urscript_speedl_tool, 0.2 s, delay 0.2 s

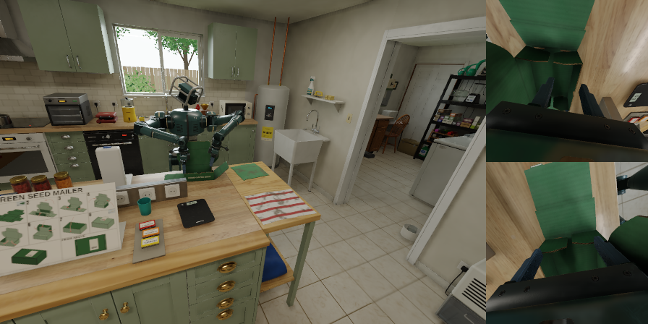R -389 691 1334, 0 100 -1, -26 1 97, 99. L -194 644 1349, -26 96 -12, 14 -8 -99, 49. Base. Camera 770, 3 42 91, 100 -6 0

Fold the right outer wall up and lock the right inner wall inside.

speedl(in_tool([0.000, 0.000, 0.000, 0.00, 0.00, 0.00]), a=5) # right
rq_move(26) # right
speedl(in_tool([0.152, -0.130, -0.114, -0.16, -0.38, 1.27]), a=5) # left
rq_move(218) # left
set_base([0.000, 0.000, 0.00])
